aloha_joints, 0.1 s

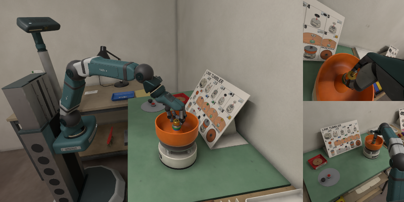R joints 29 24 71 47 11, 635 -300 191, 8 9 -99, 78 -62 0, 15, tips 16 26 124, 15 69 125, 6 44 70. Torso joints 413. Camera 519 -873 575, 3 90 -44, 99 -7 -8
[0.514, 0.419, 1.246, 0.818, 0.195, 0.16, 0.016, 0.026, 0.124, 0.015, 0.069, 0.125, 0.006, 0.044, 0.070, 0.413]

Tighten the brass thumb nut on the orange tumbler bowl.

[0.515, 0.420, 1.244, 0.821, 0.196, 0.20, 0.010, 0.024, 0.124, 0.020, 0.072, 0.125, 0.006, 0.044, 0.070, 0.413]
